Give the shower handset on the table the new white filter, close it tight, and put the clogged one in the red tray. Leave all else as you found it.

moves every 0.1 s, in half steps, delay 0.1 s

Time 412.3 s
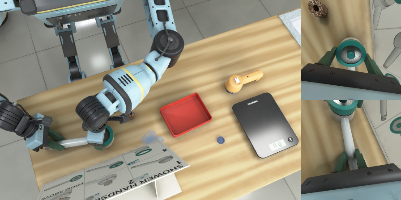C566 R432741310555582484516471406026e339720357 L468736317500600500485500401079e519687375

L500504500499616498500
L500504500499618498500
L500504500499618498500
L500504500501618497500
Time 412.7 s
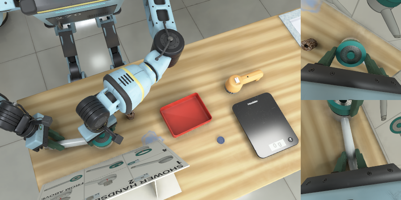C566 R432741310555582484516471406026e339720357 L468736317500600500416499446079e519686375

L502504499501618497500
L502504499501618497500
L502504499499618498500
L502504499499618498500
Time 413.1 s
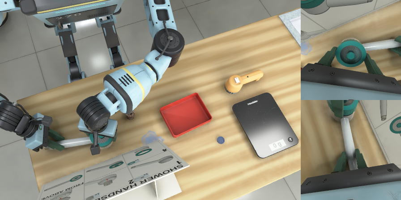C566 R432741310555582484516471406026e339720357 L468736317499600500408499540079e519686375

L500504500498618496500
L500504500498618496500
L500504500498618496500
L502504499499618498500
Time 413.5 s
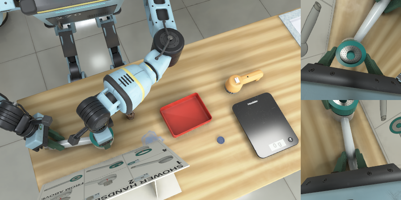C566 R432741310555582484516470406026e339720357 L468736317499600501460499592079e519685375

L502504499499620498500
L500504500497618499500
L499504498497618499500
L499504498497620499500
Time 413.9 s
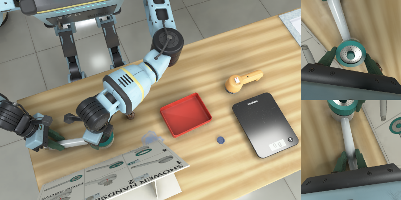C566 R432741310555582484517470406026e339720357 L468736317500600501554499584079e519685374

L499504498497618499500
L500504500497618499500
L500504500498618501500
L500504500500618500500
